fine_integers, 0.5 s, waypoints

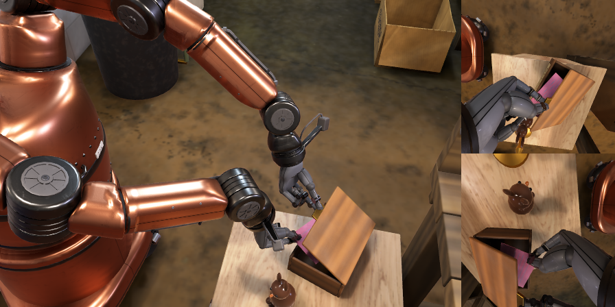R 668 1 646, 75 47 -47, -46 -14 -88, 0, tips 13 32 104, 14 42 105, 5 38 53, -9 36 47. L 694 62 690, 79 -40 -47, 45 -14 88, 0, tips 13 -33 104, 14 -45 105, 5 -38 53, -9 -35 47. Camera 704 -479 1394, -23 64 -73, 94 33 0
66772,56,64594,-17685,11299,-5362,0,1337,3180,10436,1410,4212,10518,530,3803,5288,-853,3596,4719,69411,6213,69019,17601,11773,6265,0,1300,-3321,10449,1438,-4492,10525,531,-3754,5328,-868,-3544,4748

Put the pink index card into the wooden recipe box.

68747,232,63303,-19961,9551,-5970,0,1565,4076,10142,1441,3938,10356,530,3805,5278,-851,3528,4711,69407,6208,69033,17598,11763,6272,0,1441,-4461,10072,1572,-3533,10155,530,-3760,5325,-866,-3547,4740
